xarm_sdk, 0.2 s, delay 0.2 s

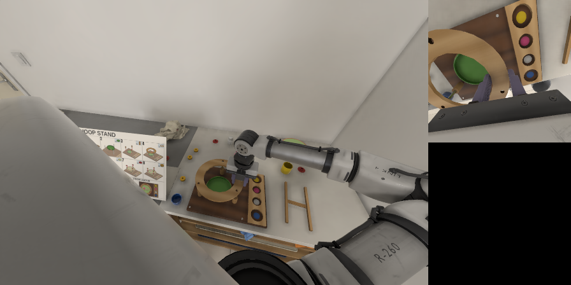R 560 168 120, 1 -1 -100, 36 -93 1, 37. Base. Camera 236 51 648, 58 45 -68, 61 -79 0
arm.set_servo_cartesian([559.9, 167.5, 120.3, 179.4, -0.3, 20.9])
arm.set_gripper_position(285)
base.move(0.0, 0.0, 0.0)

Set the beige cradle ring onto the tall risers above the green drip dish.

arm.set_servo_cartesian([560.1, 169.0, 112.3, 178.8, 0.0, 21.4])
arm.set_gripper_position(2)
base.move(-0.2, 0.0, 0.0)
